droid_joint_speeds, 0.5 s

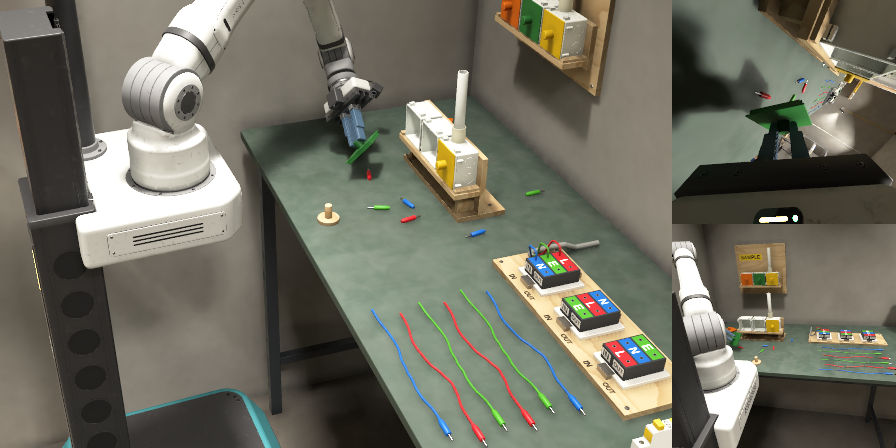R joints -34 54 100 -41 79 42, 480 110 77, -13 -86 -50, 41 -50 76, 15. Torso joints 577. Base. Camera -233 -1553 1015, 31 78 -54, 93 -37 0

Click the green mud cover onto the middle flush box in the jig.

[0.02, -0.12, 0.83, -1.63, -0.02, 1.53, 1.00, 0.000, 0.000, 0.000, 0.000]
